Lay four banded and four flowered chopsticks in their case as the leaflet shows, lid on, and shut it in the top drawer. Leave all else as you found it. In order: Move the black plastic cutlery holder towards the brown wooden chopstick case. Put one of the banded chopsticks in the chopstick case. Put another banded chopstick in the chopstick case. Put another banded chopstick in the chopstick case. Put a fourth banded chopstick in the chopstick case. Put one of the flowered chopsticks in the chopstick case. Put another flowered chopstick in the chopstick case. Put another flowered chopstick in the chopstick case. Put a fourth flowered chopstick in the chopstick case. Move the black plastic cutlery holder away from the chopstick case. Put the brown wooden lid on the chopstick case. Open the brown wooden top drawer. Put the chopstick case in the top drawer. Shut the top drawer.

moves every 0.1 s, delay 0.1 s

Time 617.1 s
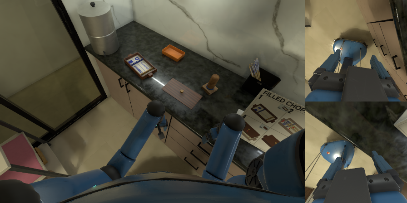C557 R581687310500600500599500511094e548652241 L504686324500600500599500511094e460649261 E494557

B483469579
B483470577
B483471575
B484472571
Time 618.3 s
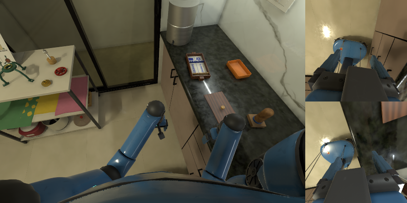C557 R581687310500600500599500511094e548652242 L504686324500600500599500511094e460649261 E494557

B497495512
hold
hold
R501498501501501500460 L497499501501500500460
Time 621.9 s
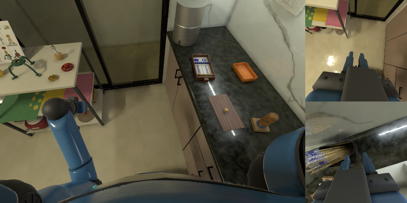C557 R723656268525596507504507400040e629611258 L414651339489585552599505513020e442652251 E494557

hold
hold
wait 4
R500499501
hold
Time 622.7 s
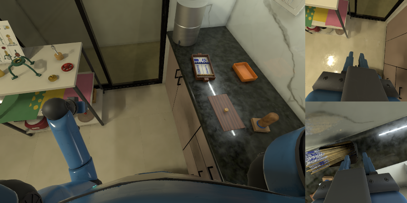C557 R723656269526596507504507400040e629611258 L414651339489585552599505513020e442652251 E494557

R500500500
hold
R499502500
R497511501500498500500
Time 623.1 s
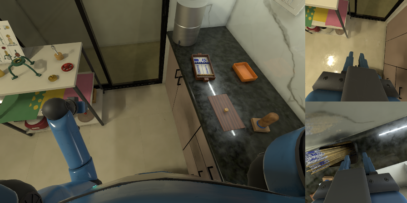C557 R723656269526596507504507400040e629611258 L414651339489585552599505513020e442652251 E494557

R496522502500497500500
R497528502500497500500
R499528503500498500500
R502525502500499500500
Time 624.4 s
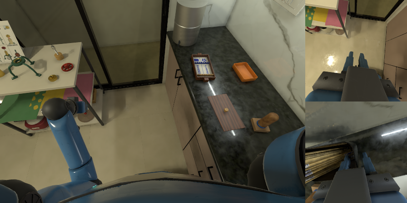C557 R724677271525596508508506401040e631609259 L414651339489585552599505513020e442652251 E494557

hold
hold
hold
hold
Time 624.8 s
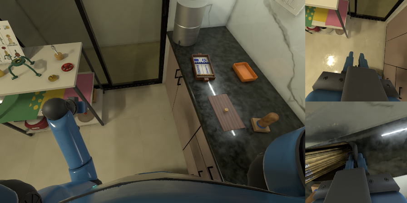C557 R724677271525596508508506401008e630609259 L414651339489585552599505513020e442652251 E494557

R500499500
hold
hold
R500497500 L500498500
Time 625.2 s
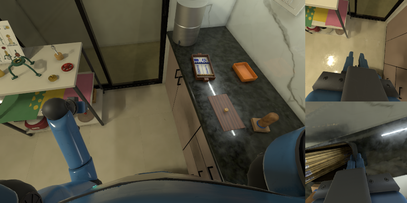C557 R724678271525596508508506401007e630609259 L414651339489585552599505513020e442652251 E494557

R500492500e500493500 L500493500e500493500
R500485500e500484499 L500486500e500485499
R500477500e500480499 L499479500e500480500
R499472500e499482499 L499475499e499479503
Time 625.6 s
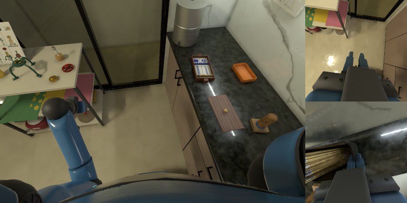C557 R724678271525597508508506401007e630609259 L414650339488585552599506513020e442652251 E494557

R500473500502500500500e499482499 L499475499e499479503
R500477500e500481499 L499479500e500480501
R500480500e499481499 L500481500e500480499
R500480500e499481500 L500482500e501481499
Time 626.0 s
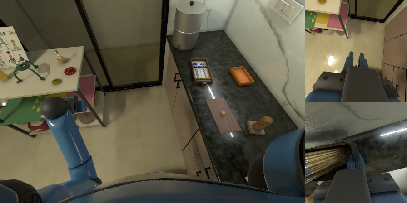C557 R724676271525596509508507401007e630609259 L414649339488585552599505513020e441652253 E494557

R499479500e499482500 L500481500e500481500
R499479500e499482500 L499481500e500480500
R499480500e500481500 L499481500e500480499
R500480500e500480500 L499481499e501480499
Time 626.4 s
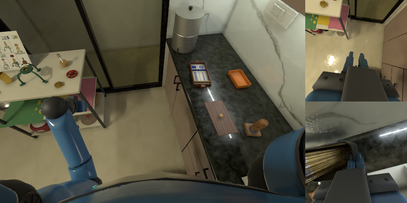C557 R724676271525596509508507401007e630609259 L414649339488585552599506513020e441652252 E494557

R500483500e500480500 L499485499e501481496
R500490500e500484500 L500492500e502486495
L500497500
hold
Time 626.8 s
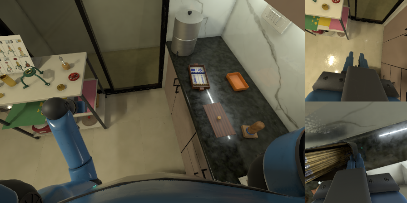C557 R724677271525596509508507401007e630609259 L414651339489585552599505513020e442652251 E494557

hold
hold
hold
R490493507
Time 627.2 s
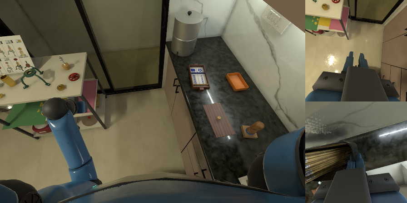C557 R724677271525596509508507401007e630608259 L414651339489585552599505513020e442652251 E494557

R479487515
R469484523
R461480529
R457480531
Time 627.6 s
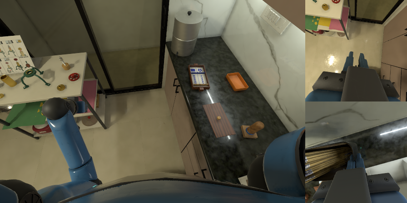C557 R716673277525596509509507401007e622620262 L414650339488585552599506513020e442652251 E494557

R456482531
R455484530
R455487530
R454490530501499500500
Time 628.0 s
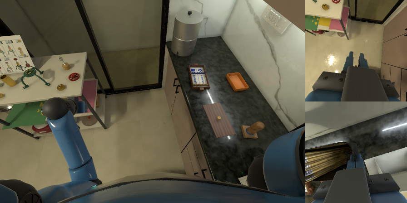C557 R697665290525596509509507401007e608633266 L414651339488585552599506513020e442652251 E494557

R453493529
R452496528501496500500
R450498528500492500500
R449501525500489501500
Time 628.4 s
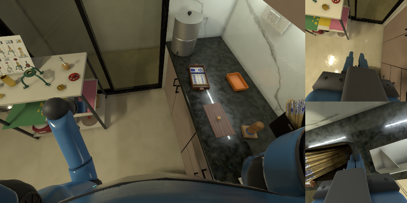C557 R676662303526596510512507401007e594641269 L414651339488585552599506513020e442652251 E494557

R448504522501487501500
R447508519501488500500
R447510515501492500500
R447511512501498501500
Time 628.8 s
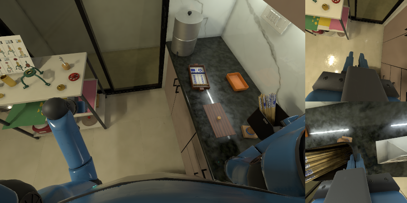C557 R653664312524596513529506405007e579647268 L414651339488585552599506513020e442652251 E494557

R446512509501503501500
R446512507501509501500
R446511505501514501500
R446511504501513500500
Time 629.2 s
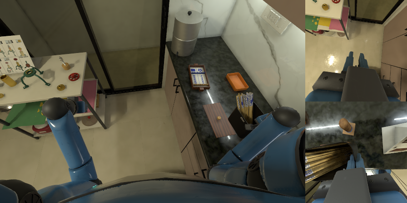C557 R629669316524596513524507403007e563651262 L414651339488585552599506513020e442652251 E494557

R446512504501510500500
R447513503501506501500
R449513502
R457511502
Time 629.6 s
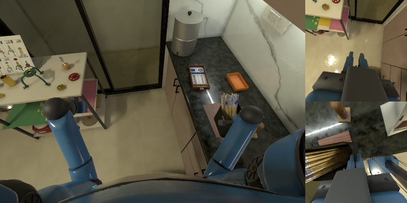C557 R605675318527596509508506401007e552652251 L414651339488585552599506513020e442652251 E494557

R469508502
R484503502501499501500
R495500501
hold
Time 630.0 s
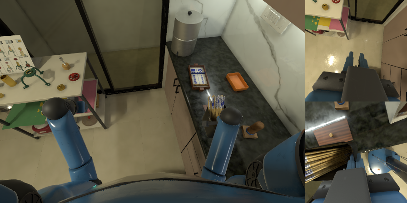C557 R591679319526596509509507401007e550652244 L414651339489585552599505513020e442652251 E494557

hold
hold
B501501498
B504504493
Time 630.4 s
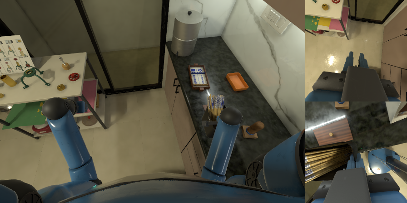C557 R591679318525596509509507401007e550652244 L414651339489585552599505513020e442652251 E494557

B508507487
B511510481
B514512475
B518515470
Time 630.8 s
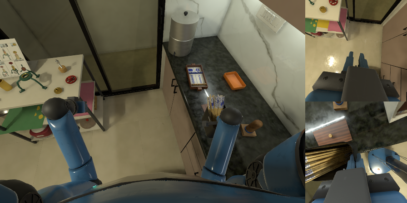C557 R590679319525596509509507401007e549652245 L413650340488585552599506513020e441652252 E494557

B521518465
B523520461
B525522456
B528524451
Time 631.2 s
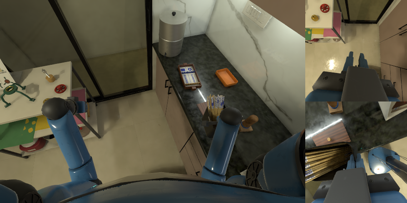C557 R591679319525596509509507401007e550652244 L414650339488585552599505513020e442652251 E494557

B531526447
B534527444
B536529440
B537530437
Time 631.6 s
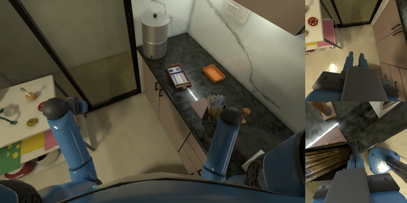C557 R591679319525596509509507401007e550652245 L414650340489585552599505513020e442652252 E494557

B539532434
B541533432
B541534431
B542534428
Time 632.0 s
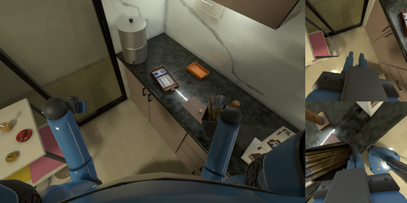C557 R591679319525596509509507401007e550652244 L414651340489585552599505513020e442652252 E494557

B543534427
B544535427
R501500501 B544535427
B544535426
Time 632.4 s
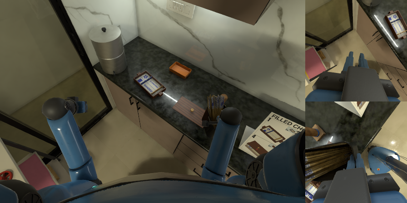C557 R591679319525596509509507401007e550652244 L414651340489585552599505513020e442652252 E494557

B543535427
B542535429
B542534430
B541533432
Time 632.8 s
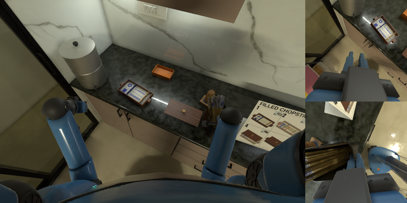C557 R591679319525596509509507401007e550652244 L414651339489585552599505513020e442652251 E494557

B539532434
B537530436
B536529439
B534528443
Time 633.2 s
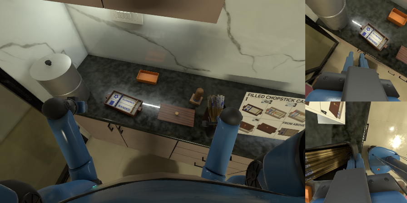C557 R591679318526596509509507401007e550652244 L414651339489585552599505513020e443652251 E494557

B531526447
B529524451
B526522455
B523520459
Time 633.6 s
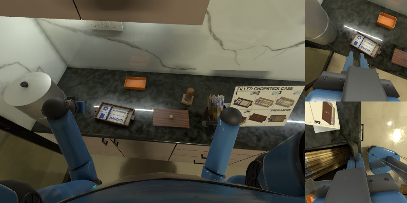C557 R591679318526596509509507401007e550652244 L414651339489585552599505513020e442652251 E494557

B520518465
B518516470
B515513475
B511510480
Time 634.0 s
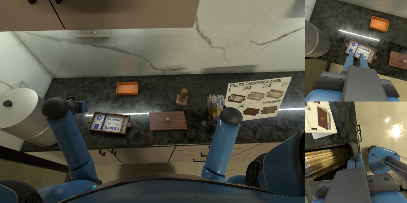C557 R591679318525596509509507401007e550652244 L414651339489585552599505513020e442652251 E494557

B508507485
B505504491
hold
hold
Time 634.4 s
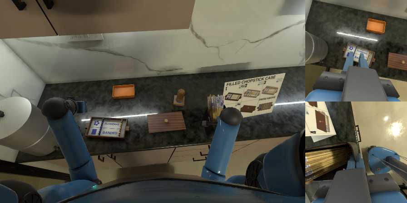C557 R591679318526596509509506401007e550652243 L414651339489585552599505513020e442652251 E494557

hold
hold
hold
hold
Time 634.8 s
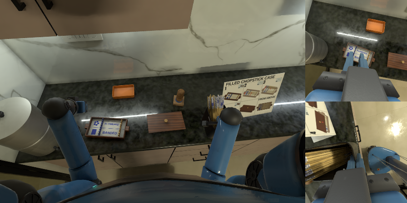C557 R591679319525596509509507401007e550652244 L414650340488585552599505513020e442652252 E494557

R488501507
R476503514
R465505521
R456506526501501501500
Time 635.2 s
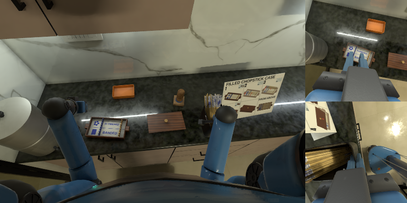C557 R585680322526596509509506401007e551652245 L414651339489585552599505513020e442652251 E494557

R452507529
R451507528
R450507527
R449507525
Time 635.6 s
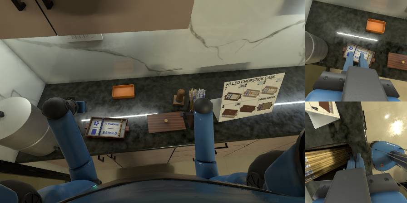C557 R565683333526596508508506401007e553652253 L414651339488585552599506513020e442652251 E494557

R449507522
R448506520
R446506516
R445506512
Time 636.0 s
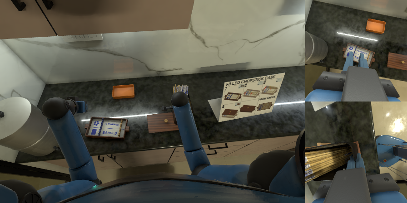C557 R542687344526596508508506401007e549651265 L414651339488585552599506513020e442652251 E494557

R445506506501502501500
R444506500501504501500
R445506493501505501500
R446506486501505501500
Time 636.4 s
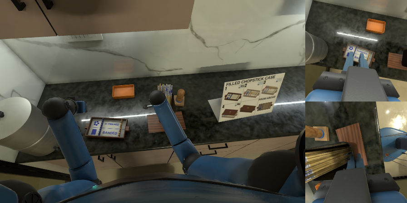C557 R517690346526596508505507400007e541649273 L414651339488585552599506513020e442652251 E494557

R448507479500504501500
R451507474500503501500
R454508470501503501500
R456508467
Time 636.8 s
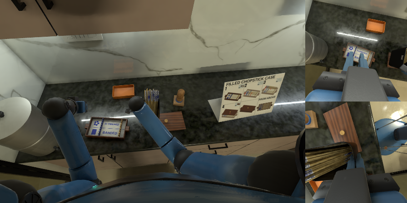C557 R494694337526596506499506400007e532647275 L414651339488585552599505513020e442652251 E494557

R459509465500502500500
R464510467500502500500
R476515478
R488520489
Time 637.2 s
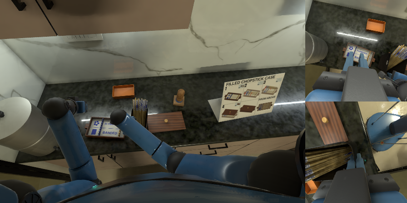C557 R476698323526596505495506400007e525646273 L414651339489585552599505513020e442652251 E494557

R496517496
R500512499500501501523
R501506500
hold
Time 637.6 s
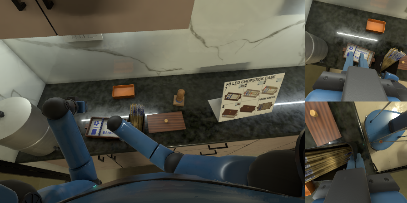C557 R473706319526597504495506400007e524645272 L414651339489585552599505513020e442652251 E494557

R500500500
hold
hold
R500498500
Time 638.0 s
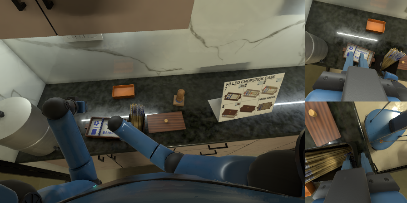C557 R473707320525597505494506400030e524645272 L414651339489585552599505513020e442652251 E494557

R497488499
R493476499
R491465503501500501500
R491460510501501504490 L502501500500500500490
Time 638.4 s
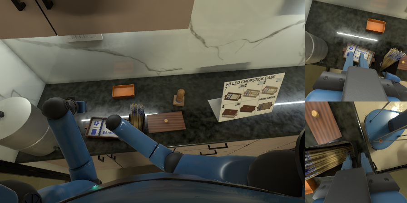C557 R471701319525597505494506400030e523645272 L414651339489585552599505513020e442652251 E494557

R494461527503503511500 L512505504501501500500
R498465543504504516500 L525510508503502499500
R504471551502506515500 L541517513504504499500
R509476554499507512500 L552522517505505499500
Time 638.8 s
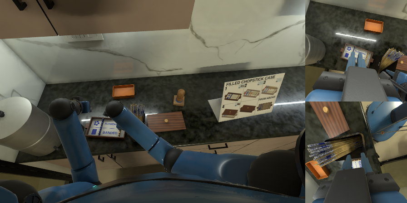C557 R469684331510599508490509401025e523644277 L420653341490584554599505512009e444652249 E494557

R515482554496508508500 L557524518506505499500
R520488553492509505500 L557525518506506499500
R525495550489509503500 L556525518506506498500
R530500547488508502500 L556524518506506498500
